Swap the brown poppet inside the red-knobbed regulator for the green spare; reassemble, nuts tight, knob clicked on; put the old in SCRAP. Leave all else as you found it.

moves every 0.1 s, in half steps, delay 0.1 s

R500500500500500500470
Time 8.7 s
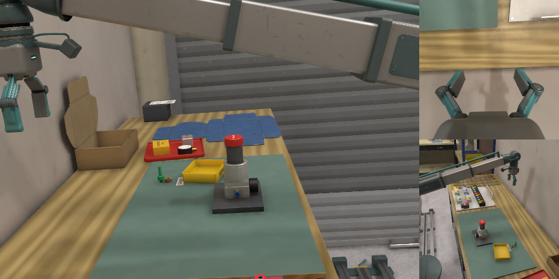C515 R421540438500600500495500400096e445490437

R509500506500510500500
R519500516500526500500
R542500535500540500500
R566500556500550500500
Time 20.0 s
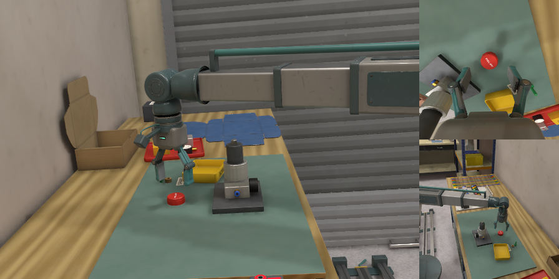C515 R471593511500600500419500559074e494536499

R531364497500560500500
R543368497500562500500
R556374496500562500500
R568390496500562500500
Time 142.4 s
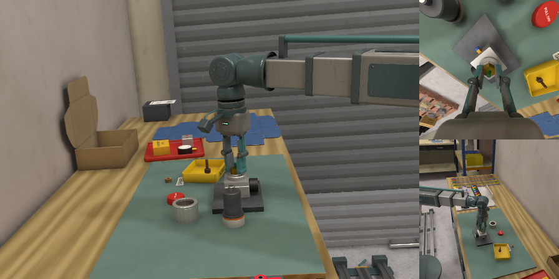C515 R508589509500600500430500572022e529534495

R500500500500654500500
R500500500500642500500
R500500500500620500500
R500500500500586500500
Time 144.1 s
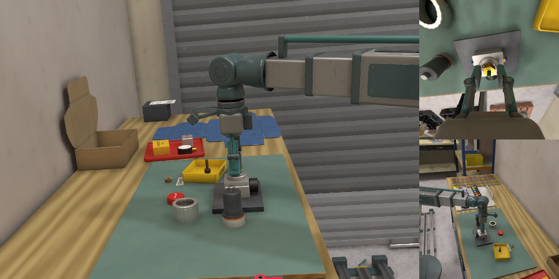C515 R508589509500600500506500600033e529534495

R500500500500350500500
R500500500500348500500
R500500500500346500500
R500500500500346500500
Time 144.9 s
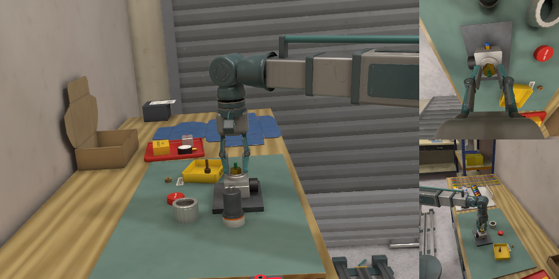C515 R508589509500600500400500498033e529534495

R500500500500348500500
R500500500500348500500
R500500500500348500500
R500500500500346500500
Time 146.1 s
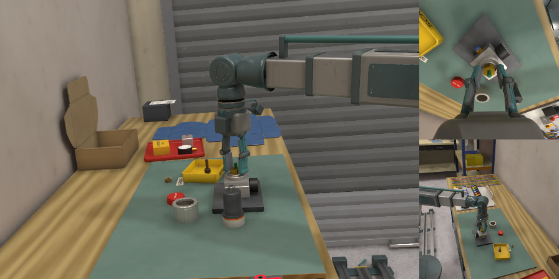C515 R508589509500600500582500443033e529534495

R500500500500370500500
R500498500500394500500
R500498500500432500500
hold
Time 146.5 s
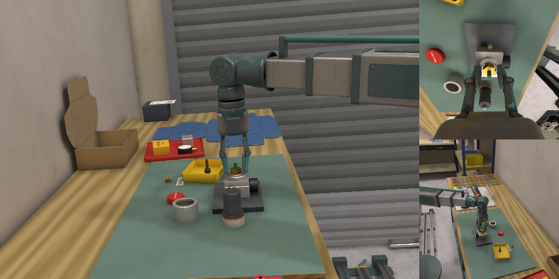C515 R508589509500600500600500508033e529534496

R500500500
R500500500500496500479
hold
hold
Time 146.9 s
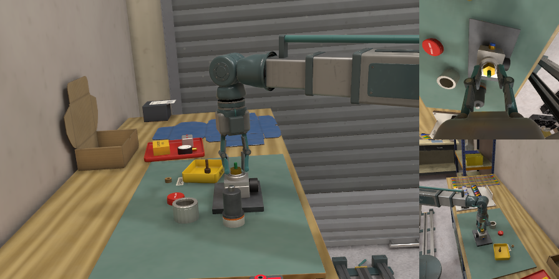C515 R508589509500600500598500518031e529534496

hold
hold
hold
R500500500500508500500
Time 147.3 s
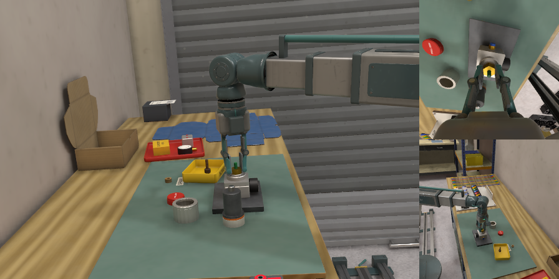C515 R508589509500600500598500518023e529533496

R500500500500546500500
R500500500500592500500
R500500500500628500500
R500500500500646500500
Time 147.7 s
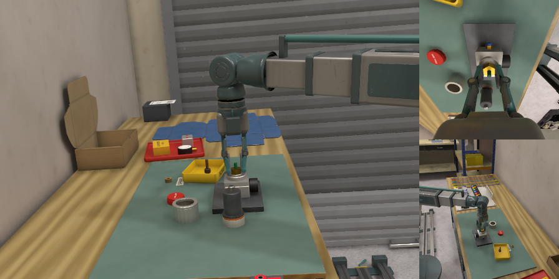C515 R508589509500600500600500491022e529534496

R500500500500500500500
hold
hold
hold
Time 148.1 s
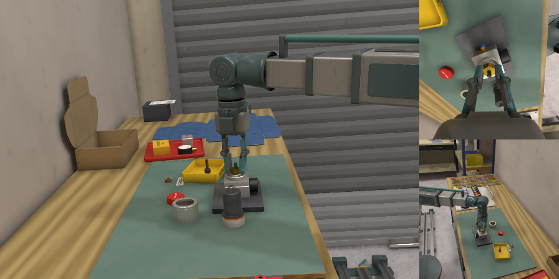C515 R508589509500600500597500475023e529534496

hold
R500500500500498500500
R500500500500508500500
R500500500500520500500
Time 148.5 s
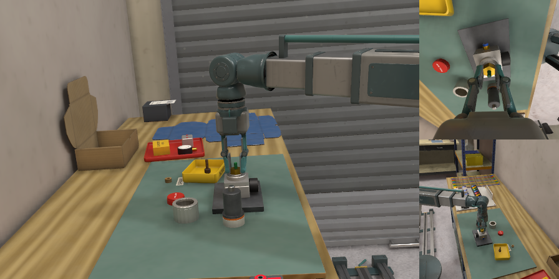C515 R508589509500600500598500481022e529534496

R500500500500532500500
R500500500500538500500
R500500500500540500500
R500500500500540500500
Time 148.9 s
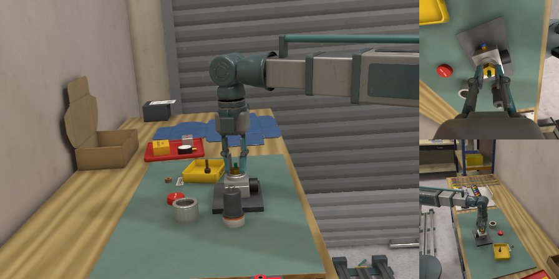C515 R508589509500600500594500465023e529534496

R500500500500542500500
R500500500500542500500
R500500500500536500500
R500500500500528500500
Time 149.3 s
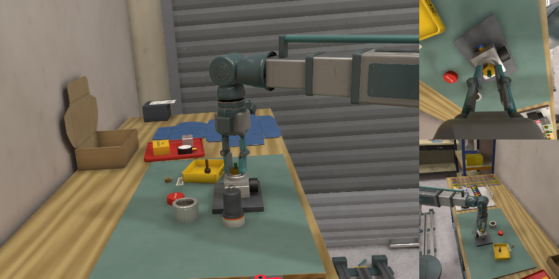C515 R508589509500600500585500447025e529534496

R500500500500522500500
R500500500500518500500
R500500500500516500500
R500500500500516500500
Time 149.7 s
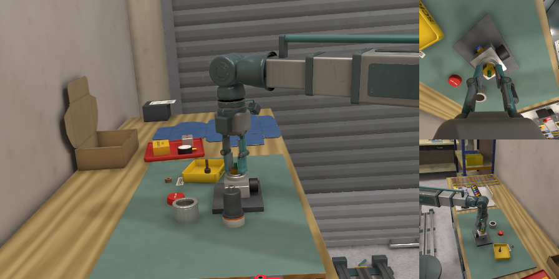C515 R508589509500600500579500439025e529534496

hold
hold
hold
hold
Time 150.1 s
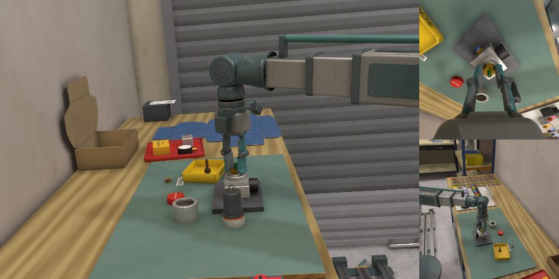C515 R508589509500600500577500436025e529534495

R500500500500504500510
R500500500500504500508
hold
hold
R500498500500500500500
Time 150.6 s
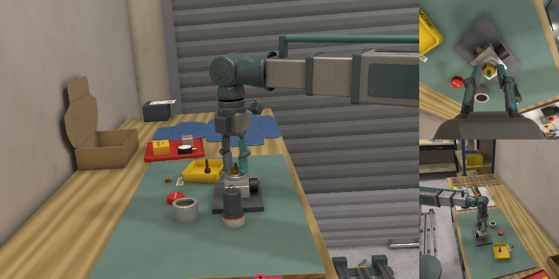C515 R508589509500600500576500435034e529534496

R500484500
R499466498500494500530
R499450491500472500500
R498444480500444500500
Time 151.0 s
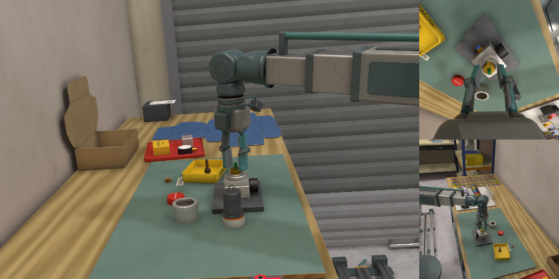C515 R508586509500600500577500436035e529532495

R496450455500420500500
R493462427500410500500
R489480397500406500500
R486494377500406500500
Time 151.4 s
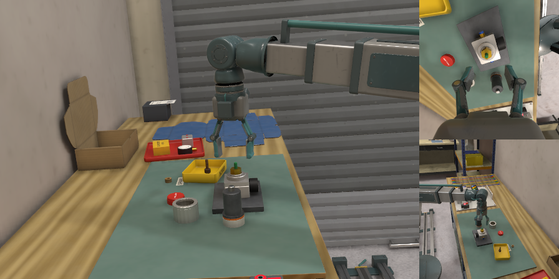C515 R507579501500600500596500472064e529525491

R486510373500406500500
R489522381499406498500
R491530407499406498500
R495534438498410501500
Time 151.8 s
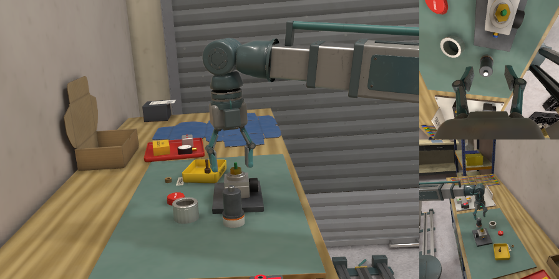C515 R505581480500600501595499530064e528527471

R496526467498434501500
hold
hold
hold
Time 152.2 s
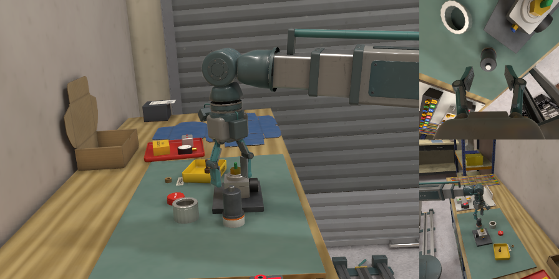C515 R505584476500600500583500555064e528529468

hold
hold
R500514500500494500500
R499532498500488500500
R497562499500478500500
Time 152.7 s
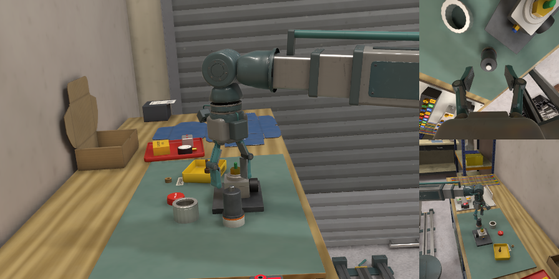C515 R505585476500600500582500557064e528530468

R497582499500472500500
R498592501500466500500
R500588500500466500500
R500570500500470500500
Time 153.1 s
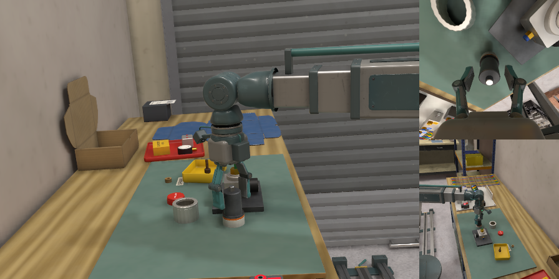C515 R504599476500600500571500571064e528542468

R500550500500476500500
R500528500
hold
hold
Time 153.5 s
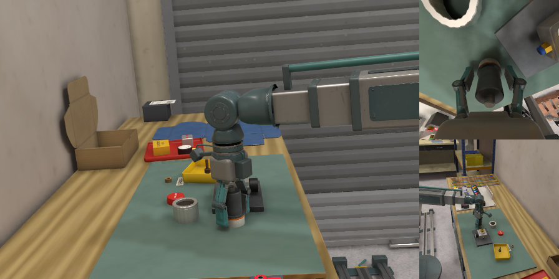C515 R504605476500600500563500577064e528547468

R500502500500498500471
hold
hold
hold
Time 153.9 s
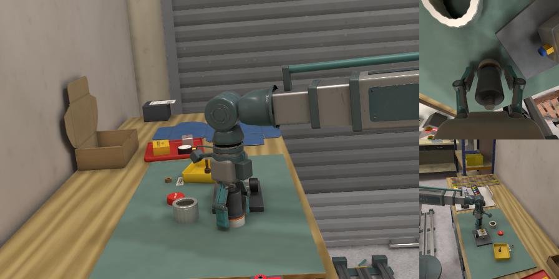C515 R504606476500600500562500578059e528547468

hold
hold
hold
hold
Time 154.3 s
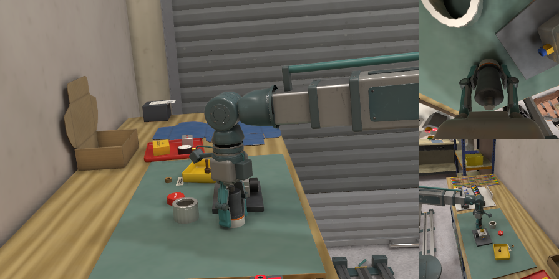C515 R504606476500600500562500578045e528547468

R500484500
R501466502
R501436506500502500500
R503412512
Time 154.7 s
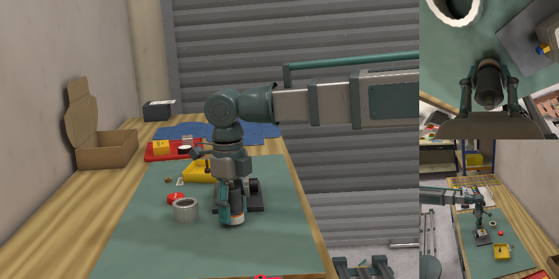C515 R504603476500600500562500578045e528546468

R504400526500504500500
R504400537500504500500
R507412554500506500500
R507424566500506500500
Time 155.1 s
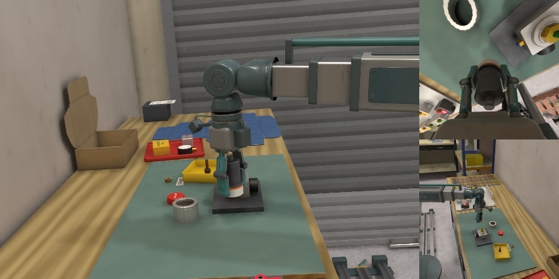C515 R505586481500600500564500577045e528531472

R510440583500506500500
R511454596500506500500
R512472605502506499500
R512490605502506499500
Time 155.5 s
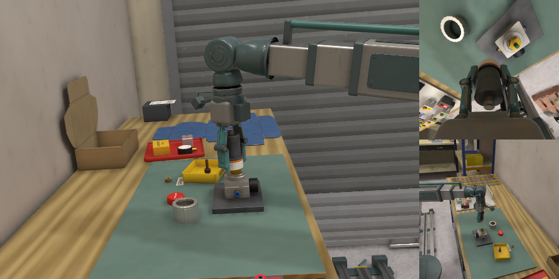C515 R507578495500600499567501574045e529524484

R510514590
R509532569500504500500
R505542544
R504540521
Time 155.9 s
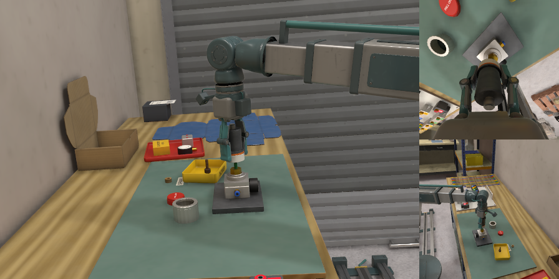C515 R508581507500600500568500573045e529526493

R501528506
R500516500
hold
R500500500
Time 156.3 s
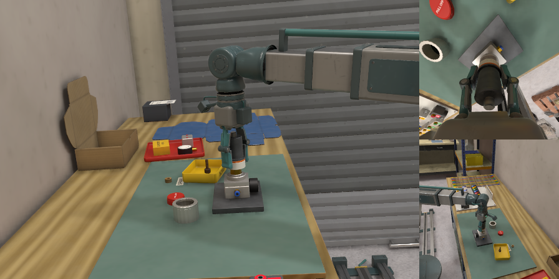C515 R508585508500600500569500573045e529530496

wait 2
R500502500
R500506500
R500510500
R500512500
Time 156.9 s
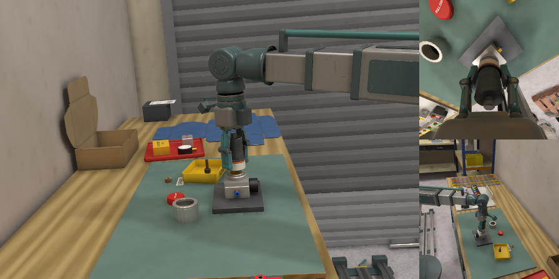C515 R508586508500600500569500573045e529530496

R500514500
R500514500
R500514500
R500512500
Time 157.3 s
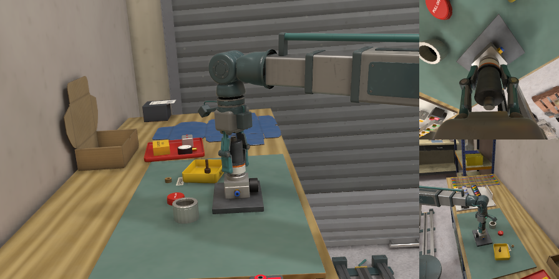C515 R508588509500600500569500573045e529532496

R500510500
hold
hold
hold
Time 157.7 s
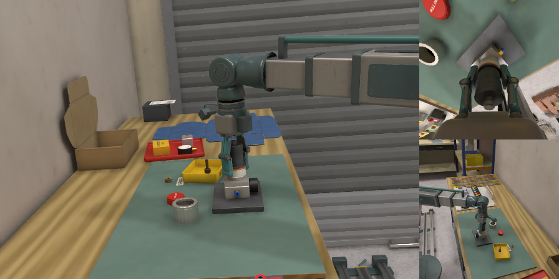C515 R508590509500600500569500573045e529534496

R500502500500500500514
hold
hold
hold
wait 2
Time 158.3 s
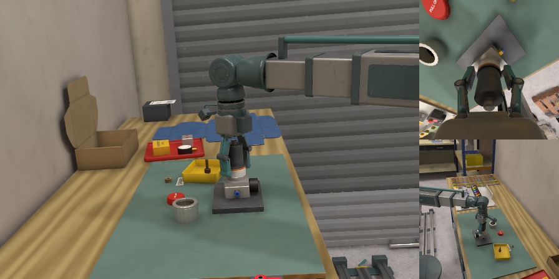C515 R508590509500600500569500573059e529534496

R500496500
R500482500
R500462500
R500430500500498500500
R500402500500496500515
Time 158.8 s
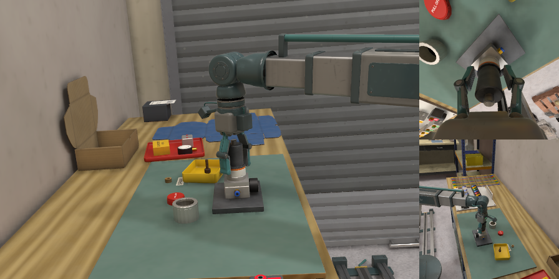C515 R508587509500600500569500573059e529530496

R499392498500494500500
R491396494500492500500
R473416479500490500500
R448440461500490500500
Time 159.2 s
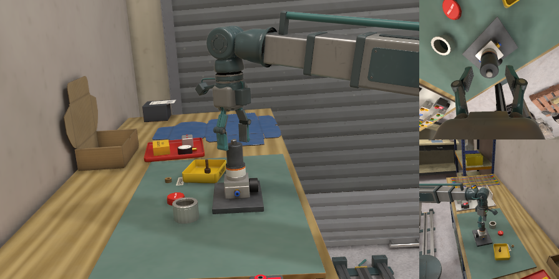C515 R508572508500600500567500574072e529519495

R424472443500490500500
R406504430500490500500
R401534425500490500500
R403558428500490500500
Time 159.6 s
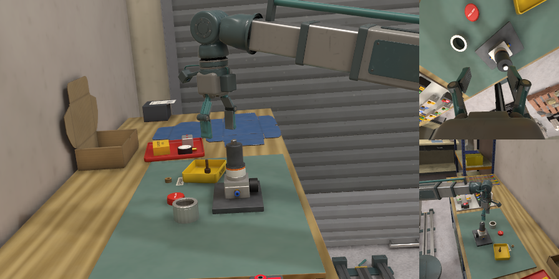C515 R496566499500600500562500579074e516514487

R414582435500490500500
R427598446500488500500
R446614458500488500500
R461618470498490501500
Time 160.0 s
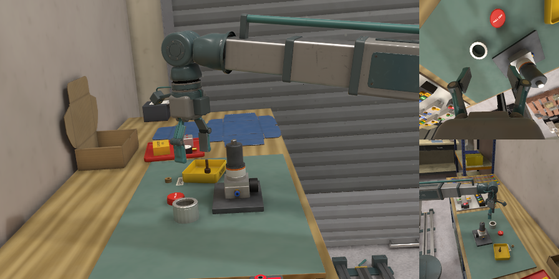C515 R484577490500600500558499582074e506523481

R477602481498492501500
R488580491498494501500
R495548496
hold
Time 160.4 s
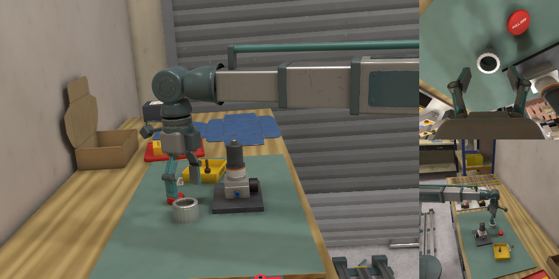C515 R478595486501600500553500585074e502539478

R499508498501498502500
R500502500
hold
hold
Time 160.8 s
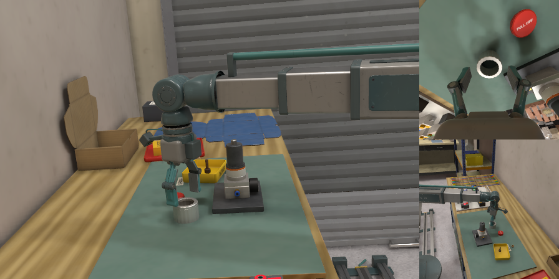C515 R478596486500600500553500585074e502539478

R500516500
R500532500
R500544500
R500542500
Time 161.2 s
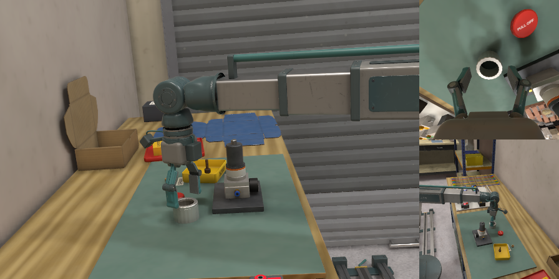C515 R478598486500600500552500585074e502541478

R500528500
R500516500
hold
R500502500500500500471
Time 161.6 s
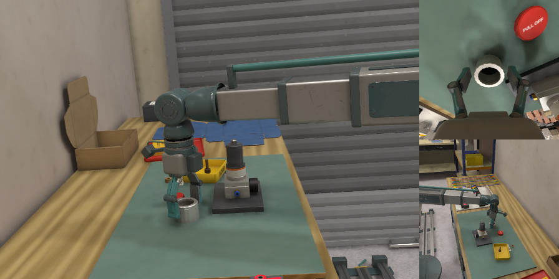C515 R478604486500600500552500585074e502546478

hold
hold
hold
hold
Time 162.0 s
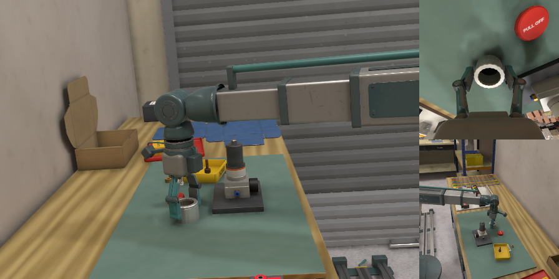C515 R478604486500600500552500585057e502546478

hold
hold
hold
R500482500
R501460502
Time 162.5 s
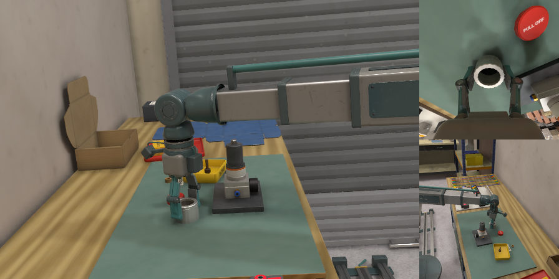C515 R478604486500600500552500585056e502546478

R502424503500502500500
R505394504500504500500
R512370509500508500500
R520360514500512500500
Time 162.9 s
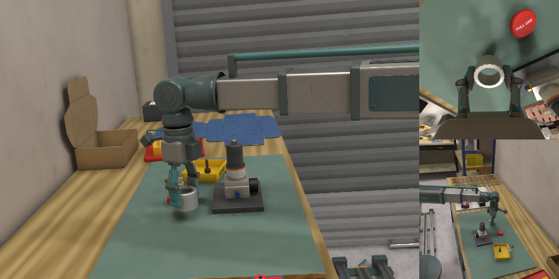C515 R479592487500600500554500584055e503533478

R532362522499514498500
R542370531499516498500
R554388540499516498500
R565406549500514500500
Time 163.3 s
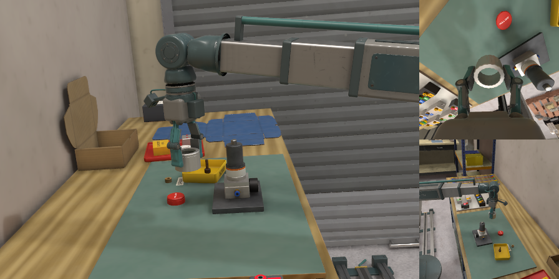C515 R484570490500600500560500580055e508515482

R578432560500514500500
R589456565500514500500
R595488571502514499500
R593516568502510499500
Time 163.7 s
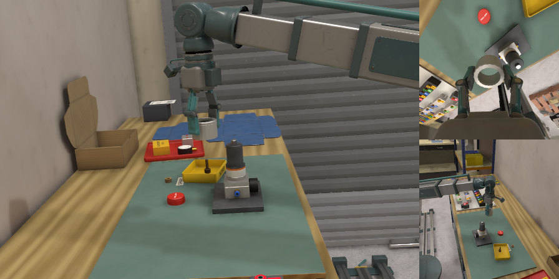C515 R496560499500600500566501575055e520508490

R574534556
R551540537
R529530520500502500500
hold
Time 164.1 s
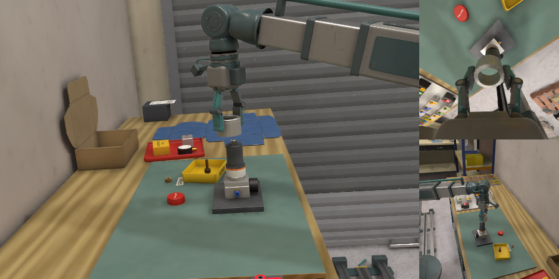C515 R507564508500600500568500573055e529513495

hold
hold
hold
R498514501
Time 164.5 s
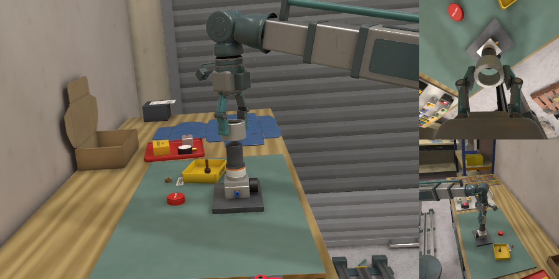C515 R508566509500600500569500572055e529514496

R498528501
R498544501
R499552498
R499556498
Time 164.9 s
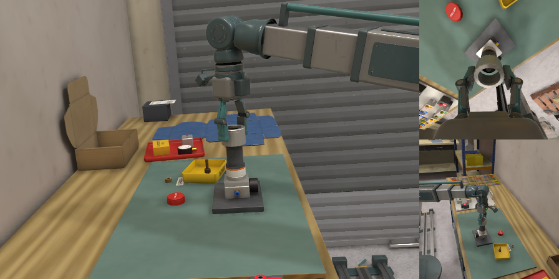C515 R508571509500600500569500572055e529518496

R500558500
R500560500
R500560500
R502554499
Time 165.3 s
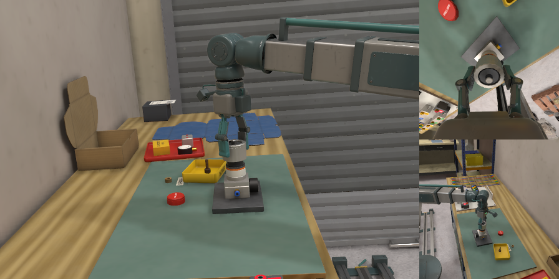C515 R508580509500600500569500572055e529524496

R500546500
R500538500
R500530500
R500520500
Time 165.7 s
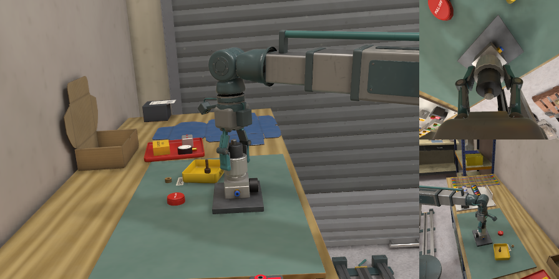C515 R508587509500600500569500572055e529531496

hold
hold
hold
R500506500500546500500
R500506500500592500500
